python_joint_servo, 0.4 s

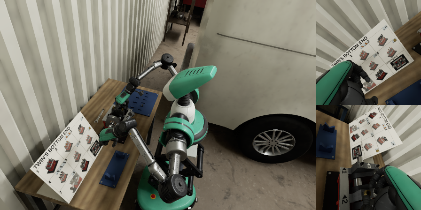R joints 129 46 -115 119 97 -43 17, 449 -35 185, 0 -1 -100, 57 82 -1, 8, tips 18 30 107, 18 63 108, 7 44 74, -10 41 65, -22 39 59. L joints 102 101 -64 134 90 -81 33, 380 340 282, 0 1 -100, -100 1 0, 22, tips 15 -21 124, 15 -72 125, 6 -43 74, -10 -40 66, -21 -39 60. Torso joints 230. Base. Camera 96 935 1112, 9 -77 -63, -96 -23 14
right.servo_j([2.244, 0.805, -2.010, 2.080, 1.688, -0.748, 0.289])
right.gripper.move(0.008)
right.move_thumb(0.018, 0.030, 0.107)
right.move_index(0.018, 0.063, 0.108)
right.move_middle(0.007, 0.044, 0.074)
right.move_ring(-0.010, 0.041, 0.065)
right.move_little(-0.022, 0.039, 0.059)
left.servo_j([1.777, 1.768, -1.116, 2.341, 1.571, -1.414, 0.584])
left.gripper.move(0.022)
left.move_thumb(0.015, -0.021, 0.124)
left.move_index(0.015, -0.072, 0.125)
left.move_middle(0.006, -0.043, 0.074)
left.move_ring(-0.010, -0.040, 0.066)
left.move_little(-0.021, -0.039, 0.060)
torso.move(0.230)
base.move(0.000, 0.000, 0.000)

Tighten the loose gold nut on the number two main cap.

right.servo_j([1.861, 0.747, -1.629, 1.769, 2.123, -1.110, -0.782])
right.gripper.move(0.009)
right.move_index(0.017, 0.063, 0.108)
right.move_ring(-0.010, 0.040, 0.066)
right.move_little(-0.021, 0.039, 0.059)
left.servo_j([1.776, 1.770, -1.117, 2.340, 1.571, -1.413, 0.582])
left.move_index(0.015, -0.073, 0.125)
left.move_middle(0.006, -0.044, 0.073)
